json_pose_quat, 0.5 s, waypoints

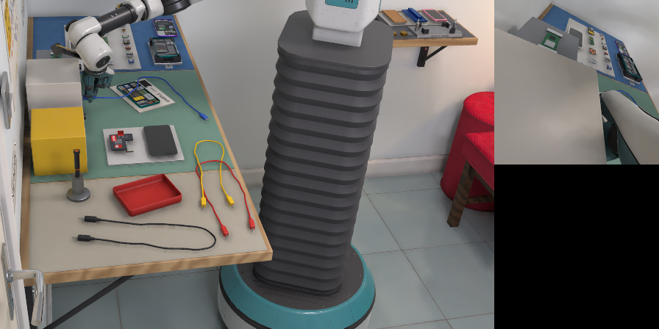R 239 -660 54, 3 -16 -99, -98 -18 0, 8, tips 10 38 124, 25 61 127, 5 63 126, -10 43 56, -22 42 51. Base. Camera 1859 77 1020, -82 -13 -56, -21 97 8
{"arm": {"position": [0.239, -0.660, 0.054], "rotation": [0.054, 0.767, -0.636, 0.061], "gripper": 0.008, "thumb": [0.010, 0.038, 0.124], "index": [0.025, 0.061, 0.127], "middle": [0.005, 0.063, 0.126], "ring": [-0.010, 0.043, 0.056], "little": [-0.022, 0.042, 0.051]}, "base": [0.000, 0.000, 0.000]}

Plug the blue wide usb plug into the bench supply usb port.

{"arm": {"position": [0.248, -0.669, 0.057], "rotation": [0.060, 0.769, -0.633, 0.066], "gripper": 0.000, "thumb": [0.017, 0.062, 0.114], "index": [0.021, 0.044, 0.121], "middle": [0.006, 0.049, 0.120], "little": [-0.022, 0.042, 0.050]}, "base": [0.000, 0.000, 0.001]}
